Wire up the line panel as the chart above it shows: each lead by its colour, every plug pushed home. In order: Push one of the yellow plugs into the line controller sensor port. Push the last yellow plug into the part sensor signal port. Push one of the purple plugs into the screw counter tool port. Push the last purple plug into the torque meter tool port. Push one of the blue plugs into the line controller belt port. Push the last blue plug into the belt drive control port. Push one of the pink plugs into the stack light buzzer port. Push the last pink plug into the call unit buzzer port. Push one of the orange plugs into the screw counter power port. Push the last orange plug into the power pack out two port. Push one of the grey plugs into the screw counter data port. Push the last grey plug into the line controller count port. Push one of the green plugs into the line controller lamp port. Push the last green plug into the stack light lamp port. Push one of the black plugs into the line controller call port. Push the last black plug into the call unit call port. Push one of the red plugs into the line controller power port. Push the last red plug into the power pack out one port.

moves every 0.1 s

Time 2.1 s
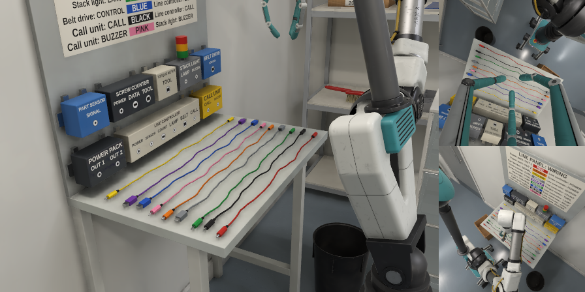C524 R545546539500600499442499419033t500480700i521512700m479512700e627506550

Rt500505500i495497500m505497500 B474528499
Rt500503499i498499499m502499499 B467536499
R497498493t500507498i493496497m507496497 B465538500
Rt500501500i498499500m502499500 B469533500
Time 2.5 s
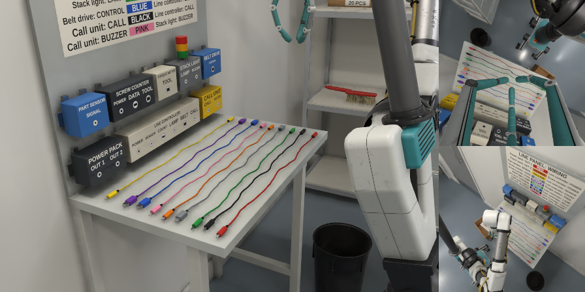C524 R547546522500600500442500419020t500485699i515508699m485508699e629505530

Rt500498501 B477524500
B487512500
hold
hold
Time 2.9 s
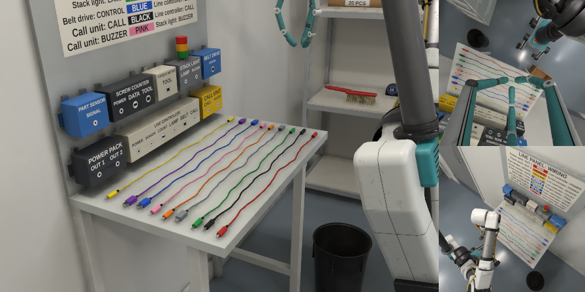C524 R548546509500600500442500419017t500485700i513507699m487507699e632507522

hold
hold
hold
hold
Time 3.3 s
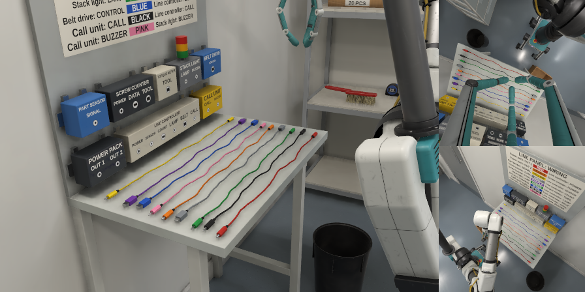C524 R550546511500600500442499419017t500485700i513507699m487507699e632506522

hold
hold
hold
hold
hold
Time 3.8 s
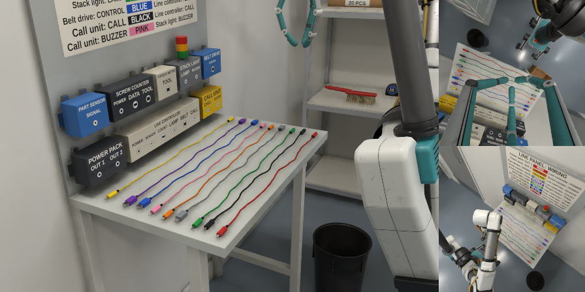C524 R549546510500600500442500419017t500485700i513507699m487507699e631506522

R502499500
R504500504500501501500
R506500509501502502500e511506503
R509501514501503504500e516508503
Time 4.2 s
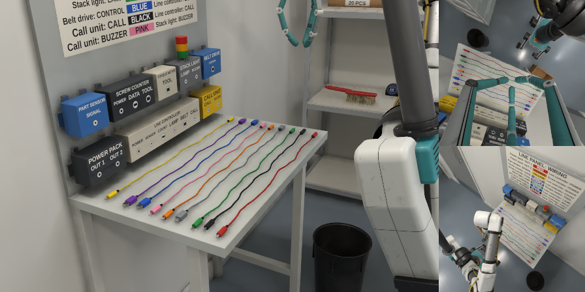C524 R550546512499600500441499420017t500485700i513507699m487507699e633507522

R512502518501503504500e521510502
R516504523500504505500e525513504
R518506527500504506500e529516504
R521508531501505507500e533520505
